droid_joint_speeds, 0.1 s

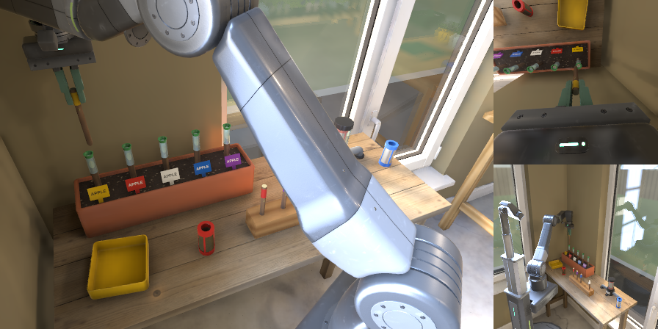R joints -15 53 34 0 94 37, 731 109 340, 0 -1 -100, 38 92 -1, 12. Torso joints 490. Base. Camera 64 338 684, 51 -59 -63, -73 -68 4

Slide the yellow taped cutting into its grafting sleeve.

[-0.02, 0.06, -0.09, 0.00, 0.02, 0.02, 0.91, 0.000, 0.000, 0.000, 0.00]
